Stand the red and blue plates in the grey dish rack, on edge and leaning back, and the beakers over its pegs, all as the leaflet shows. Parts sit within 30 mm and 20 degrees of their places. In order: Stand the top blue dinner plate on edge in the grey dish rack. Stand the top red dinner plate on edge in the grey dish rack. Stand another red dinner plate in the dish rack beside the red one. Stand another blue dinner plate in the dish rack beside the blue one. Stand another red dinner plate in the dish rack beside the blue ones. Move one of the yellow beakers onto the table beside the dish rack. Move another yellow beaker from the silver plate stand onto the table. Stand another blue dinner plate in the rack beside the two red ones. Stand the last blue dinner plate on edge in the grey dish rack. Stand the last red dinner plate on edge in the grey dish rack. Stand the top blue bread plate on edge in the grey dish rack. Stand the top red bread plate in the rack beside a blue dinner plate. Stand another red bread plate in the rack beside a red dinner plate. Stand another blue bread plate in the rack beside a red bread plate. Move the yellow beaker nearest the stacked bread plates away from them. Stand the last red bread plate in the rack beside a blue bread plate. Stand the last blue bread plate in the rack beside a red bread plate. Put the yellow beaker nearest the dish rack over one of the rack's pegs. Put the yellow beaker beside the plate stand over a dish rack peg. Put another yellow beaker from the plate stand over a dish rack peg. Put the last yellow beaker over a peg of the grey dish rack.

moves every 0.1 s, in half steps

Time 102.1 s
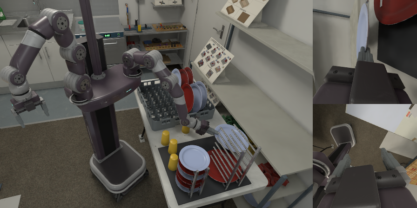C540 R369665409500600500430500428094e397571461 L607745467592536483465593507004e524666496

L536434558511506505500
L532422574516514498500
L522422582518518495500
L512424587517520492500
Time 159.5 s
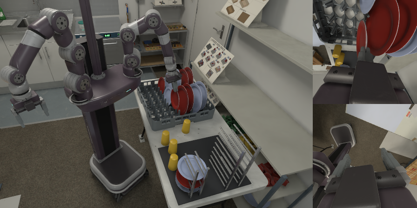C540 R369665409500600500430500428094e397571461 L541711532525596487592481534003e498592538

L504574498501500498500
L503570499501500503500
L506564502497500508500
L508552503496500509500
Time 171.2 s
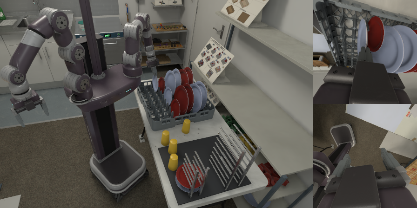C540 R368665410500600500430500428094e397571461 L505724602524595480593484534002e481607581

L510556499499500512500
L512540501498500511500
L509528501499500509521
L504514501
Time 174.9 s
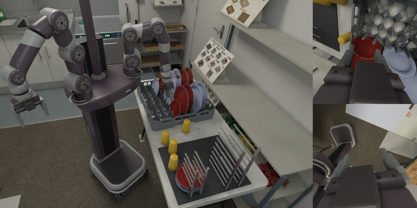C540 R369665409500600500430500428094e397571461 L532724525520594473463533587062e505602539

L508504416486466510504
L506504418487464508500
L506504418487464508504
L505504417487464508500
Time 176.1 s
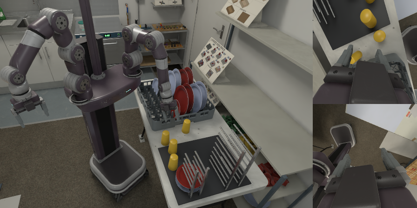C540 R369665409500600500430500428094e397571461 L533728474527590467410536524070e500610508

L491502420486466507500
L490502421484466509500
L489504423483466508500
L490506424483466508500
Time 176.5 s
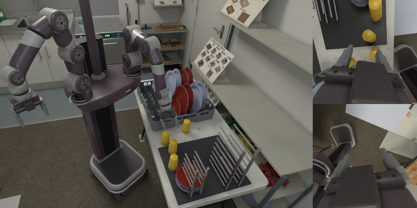C540 R369665409500600500430500428094e397571461 L531729457530588465405531497070e495614501

L489506426484466509500
L491506427483466511500
L492508430482466509500
L492508432482468509500
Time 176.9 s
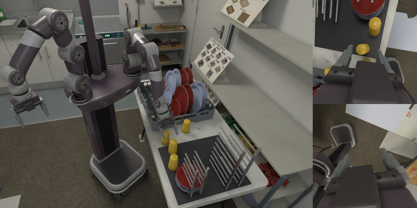C540 R369665409500600500430500428094e397571461 L529731443533587463407523470070e494618491

L494510433482468509500
L496516437483468511500
L500520442483466511500
L505524448482466509500
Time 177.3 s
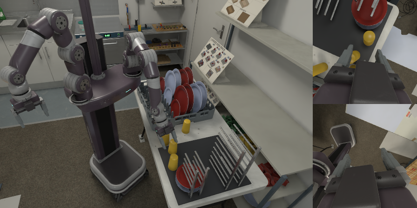C540 R369665409500600500430500428094e397571461 L528734430536585461416511447070e493624482

L508526455483468508500
L509524465486474507500
L509520475489480505500
L508512488493490503500
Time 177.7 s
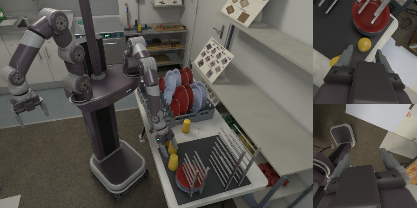C540 R369665409500600500430500428094e397571461 L529740422539583461428501430070e493631477

hold
hold
L501498503500500500500
hold
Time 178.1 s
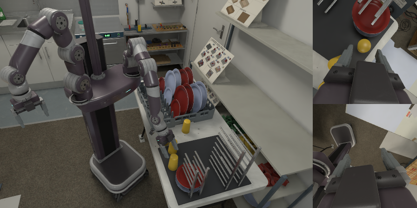C540 R369665409500600500430500428094e397571461 L530740421539583460429500429070e493632477

hold
hold
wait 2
L499498504
hold
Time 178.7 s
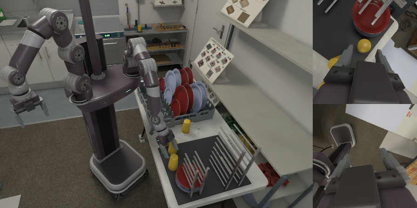C540 R369665409500600500430500428094e397571461 L530741422539583461429500429070e493632477

hold
hold
L512520493
L522542486
L524546482
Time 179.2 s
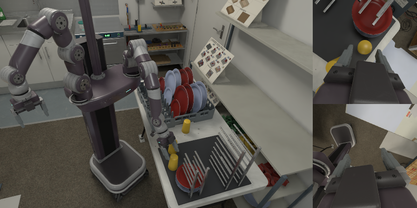C540 R368665409500600500430500428094e397571461 L532745420539583461429500429070e494637475

L519538482
L514530486
L511524491
hold
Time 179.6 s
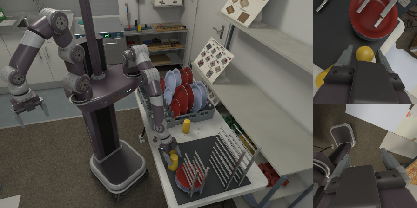C540 R369665409500600500430500428094e397571461 L535752417539583461429500429070e497644472

L503502499
hold
L501498503498500499460
L501498503500500500460
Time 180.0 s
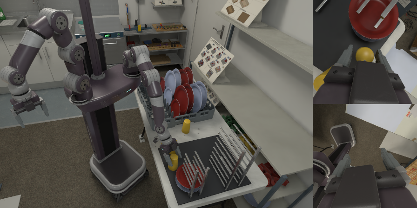C540 R369665409500600500430500428094e397571461 L536753416540583460429500429056e497645472

L499498502500500500460
L500498500500500500490
L499498502500500500490
L501498503500500500490
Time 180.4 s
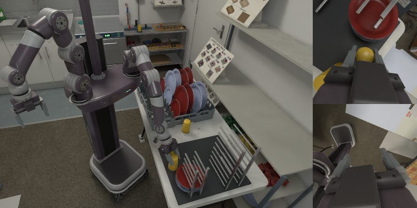C540 R369665409500600500430500428094e397571461 L535753416540583461429500429049e497645472

hold
hold
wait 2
L501476503
L503452502498498499500
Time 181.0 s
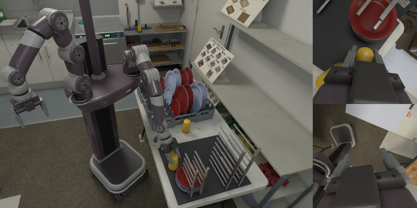C540 R369665409500600500430500428094e397571461 L536750416540583460429500429049e497644472

L513426509496494499500
L526414522494488498500
L548428546496482499500
L568454571498476499500
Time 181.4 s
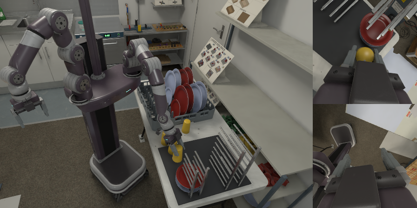C540 R368665409500600500430500428094e397571461 L543735422544581461436498423049e498630477

L577480590499470497500
L575498597501468498500
Re498500499 L560522597503470499500e530512534
L543546594503472502500e528530526
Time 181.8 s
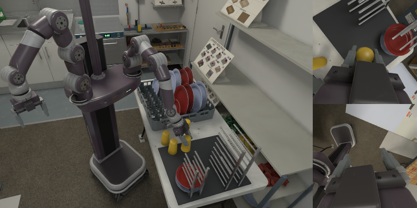C540 R369665409500600500430500428094e397571461 L557737441551581472454499411049e505628485

Re502500501 L523566570505478503500e521550512
L507576543503486502500
L500566522502492501500
L499548509500498500517
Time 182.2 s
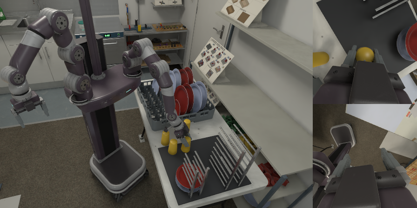C540 R369665409500600500430500428094e397571461 L559751449552583478462500408053e508640486

L498524503
L497508505500500500500
hold
L499498502
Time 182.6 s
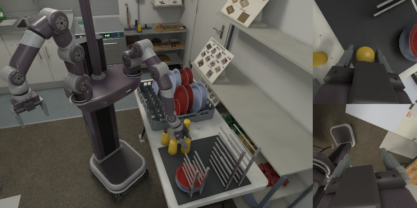C540 R369665409500600500430500428094e397571461 L558753449552583478462500408066e508643486

hold
hold
hold
L487478508
L472456513
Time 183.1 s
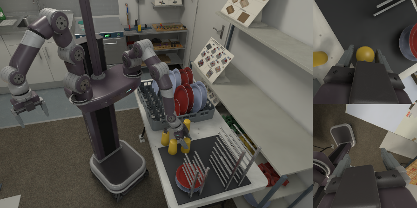C540 R369665409500600500430500428094e397571461 L558753449552583478462500408066e508641486

L462434511498498496500
L458426501493494493497
L471434476484492485500
L485448447476490482492
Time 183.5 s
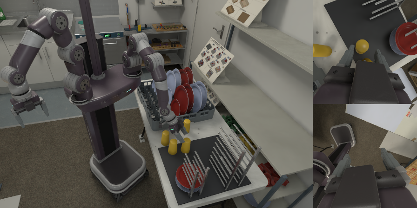C540 R369665409500600500430500428094e397571461 L551739450556580476464498407063e500630487

L498466427472490481500
L504478421468492483494
L503488423464494488500
L499496430461494493494
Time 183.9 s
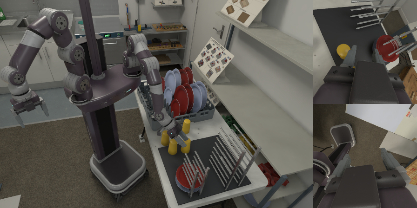C540 R369665409500600500430500428094e397571461 L551733433567564464470480407051e495635484

L490504438461492501500
L482508447461492505495
L476510457463492509500
L470510466463494512496
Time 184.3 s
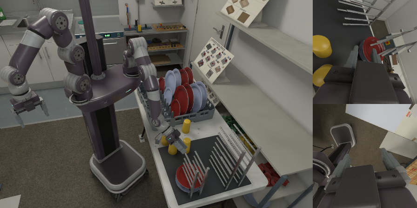C540 R369665409500600500430500428094e397571461 L547735421569555452476455414040e492644482

L467508473463492512500
L464508478465492513500
L462512485465492513500
L462514489465492513500
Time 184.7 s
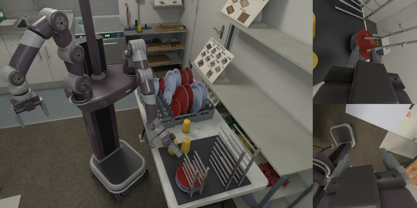C540 R369665409500600500430500428094e397571461 L541736416567549444485435425036e488650482

L463522497467490514500
L466524501466490516500
L468528508467490514500
L475530509465490513500
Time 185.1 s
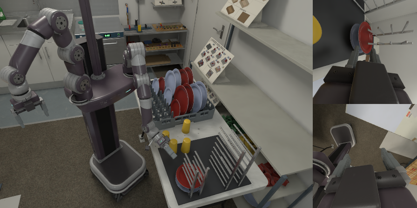C540 R369665409500600500430500428094e397571461 L533742416567540438499416445036e484658483

L480530508465490513500
L488528504465490513500
L498524496468490512500
L508520491469490511500
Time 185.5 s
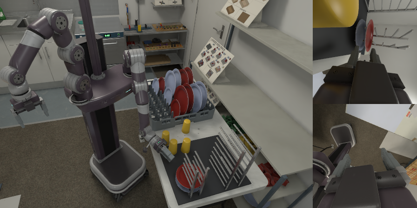C540 R368665409500600500430500428094e397571461 L530748416569530434511406468036e481669484

L517514485473492511500
Re500498500 L521508483478494507500e510532492
L514502490488498504500
L506500499
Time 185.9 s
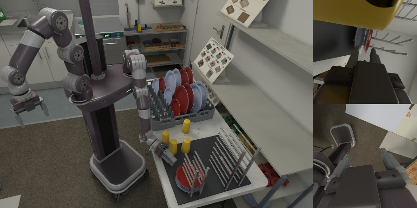C540 R369665409500600500430500428094e397571461 L533751413570524433517403483036e483676483

hold
L502496501500500500500
hold
L501498503
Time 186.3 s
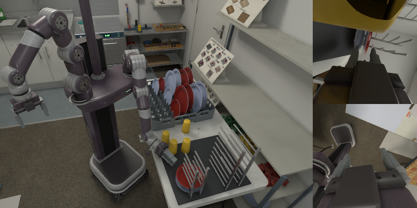C540 R369665409500600500430500428094e397571461 L534751413570524433517403483036e483676483

hold
hold
L517502489500500500489
L533504476
Re501500498 L537506474e524514482
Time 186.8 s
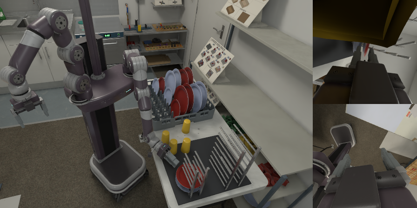C540 R368665409500600500430500428094e397571461 L538751409570524433517403483025e485678482

L530506477
L522506481
L517504485
L511502495
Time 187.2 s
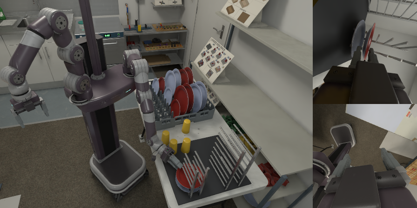C540 R369665409500600500430500428094e397571461 L542753405570524433517403483025e488681480

hold
hold
L499498502500500500475
hold
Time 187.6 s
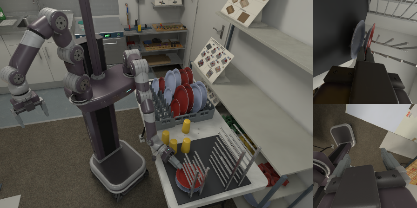C540 R369665409500600500430500428094e397571461 L543753405570524433517403483007e488681480

hold
hold
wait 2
L487488508498504499500
L469480518498508499500
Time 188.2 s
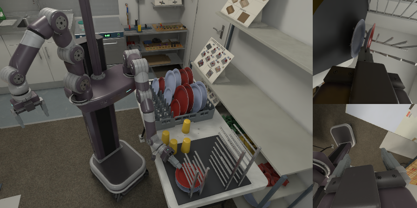C540 R369665409500600500430500428094e397571461 L541752406569524432517403483003e488680480

L447482530498516499500
L430490540498524499500
L424496546498532499500
L424498546498538499500
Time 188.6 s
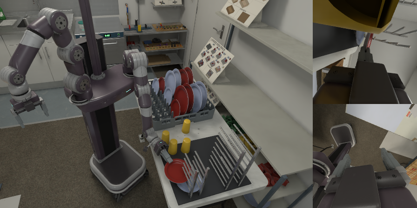C540 R368665409500600500430500428094e397571461 L526750414555524420513403480003e485673484

L430498545497540501500
L435498543500538500500
Re502500501 L441492549508536496500e517470518
Re500502500 L449484559515532488500e522450507
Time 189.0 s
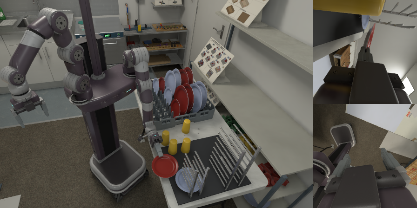C540 R369665409500600500430500428094e397571461 L513749423533527409505404473003e487668490

Re499502502 L470466571520526484500e536428504
Re502502501 L490450580522524481500e554414509
Re503502502 L513440585520522480500e570410520
Re502502504 L528438588518520481500e577414539
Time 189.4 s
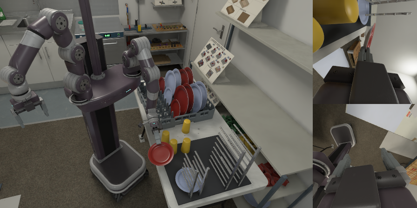C540 R368665409500600500430500428094e397571461 L512739440522538410487410459003e497651492

L537442589518518481500
L540444589516516479500
L537448592515516481500
L535450595515514481500
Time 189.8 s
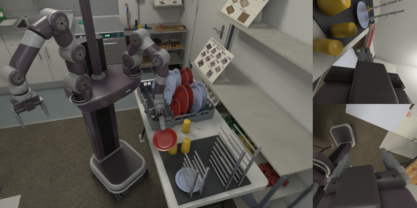C540 R369665409500600500430500428094e397571461 L520728459517546413470418451003e509634507

L533452599516514479500
L527456600519514479500
L524462602520516480500
L519466606523516479500
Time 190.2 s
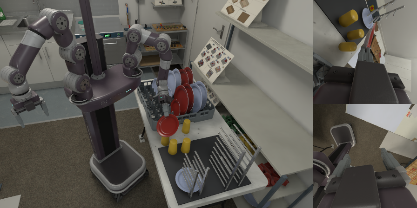C540 R369665409500600500430500428094e397571461 L525720478516554417455430445003e513620527

L512470609523516479500
L508474611526514479500
L504478613526514479500e459448566
L501480614529516478500
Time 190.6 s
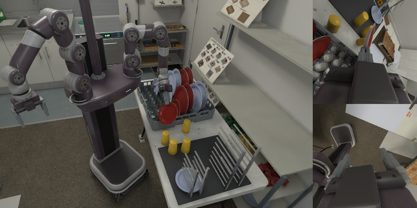C540 R369665409500600500430500428094e397571461 L526715501517565426440448440003e507608543

L497480613529516478500
L494480614529514478500
Re500502500 L491480614530514479500e463456545
Re500504500 L489482610530516479500e468458541
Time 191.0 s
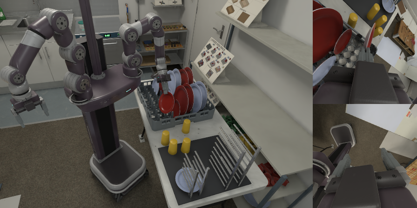C540 R369665410500600500430500428094e397571461 L524710527522578441425474439003e498599553

Re502504501 L486482611530516479500e466462537
L486482608530516479500e460468528
Re500500500 L482482606530516479500e462472528
L479486604529518481500
